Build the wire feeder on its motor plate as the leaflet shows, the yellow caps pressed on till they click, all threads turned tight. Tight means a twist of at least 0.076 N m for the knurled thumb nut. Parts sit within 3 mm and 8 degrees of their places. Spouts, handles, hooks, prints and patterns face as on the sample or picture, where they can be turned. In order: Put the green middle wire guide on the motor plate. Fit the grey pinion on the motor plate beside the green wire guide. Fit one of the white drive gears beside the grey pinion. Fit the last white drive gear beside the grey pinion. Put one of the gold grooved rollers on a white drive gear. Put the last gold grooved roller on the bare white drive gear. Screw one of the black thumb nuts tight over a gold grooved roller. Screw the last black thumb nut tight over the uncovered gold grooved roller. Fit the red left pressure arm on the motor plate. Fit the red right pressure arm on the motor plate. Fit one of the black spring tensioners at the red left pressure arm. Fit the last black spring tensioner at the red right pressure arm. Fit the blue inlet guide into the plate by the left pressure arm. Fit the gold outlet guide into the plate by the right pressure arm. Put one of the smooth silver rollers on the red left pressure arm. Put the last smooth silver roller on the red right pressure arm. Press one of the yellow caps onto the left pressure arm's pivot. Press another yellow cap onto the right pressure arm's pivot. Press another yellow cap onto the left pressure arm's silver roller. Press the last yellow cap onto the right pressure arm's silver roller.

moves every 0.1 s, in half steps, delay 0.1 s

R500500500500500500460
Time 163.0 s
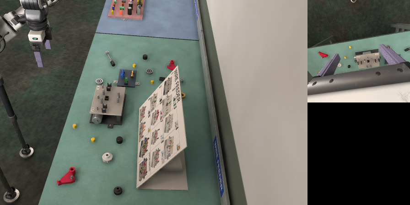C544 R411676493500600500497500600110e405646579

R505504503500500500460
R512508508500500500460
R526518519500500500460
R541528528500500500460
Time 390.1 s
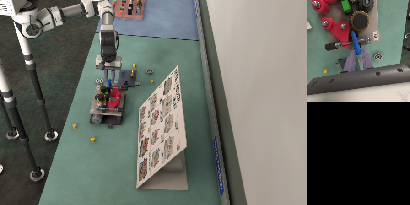C544 R468731526500600499400500503019e449679615

R498480501
R500464500
R501472489
R500490477
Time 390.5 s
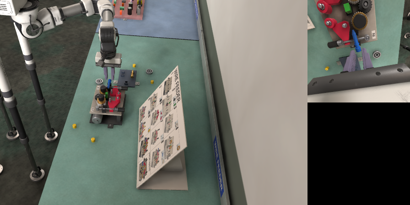C544 R468725525500600499400501503019e449676614

R498500471
R499500473
R500498484
hold
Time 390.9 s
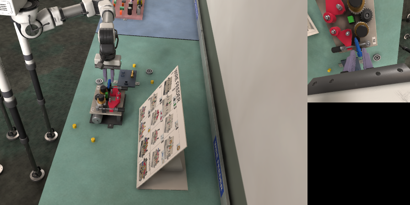C544 R468725521500600499400500503019e451676610

hold
R500500500500500500481
hold
hold
hold
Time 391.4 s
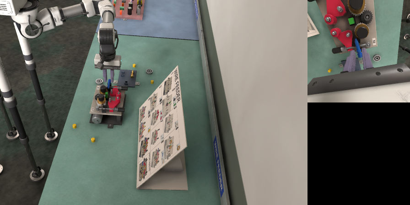C544 R468725520500600499400500503011e452675609

hold
hold
R500502500
R500508500
R500514500
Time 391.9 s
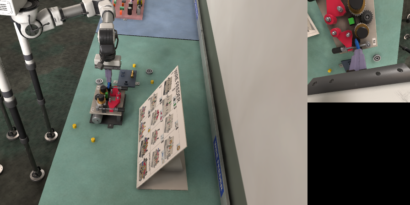C544 R468725520500600499400500503000e452675609

R500516500
R500516500
R501518502
R501522502
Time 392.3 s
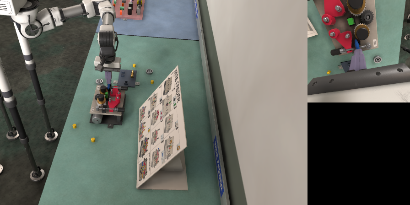C544 R468728520501600498400501503000e452677609

R501528502
R501532502
R502534501
R502538501
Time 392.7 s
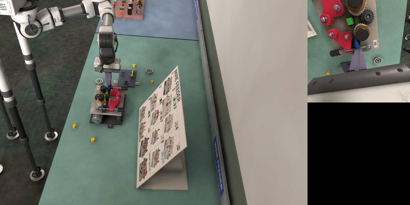C544 R468730520501600498400501503000e452677609

R502536501
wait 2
R502526499
R502514499
R502490499
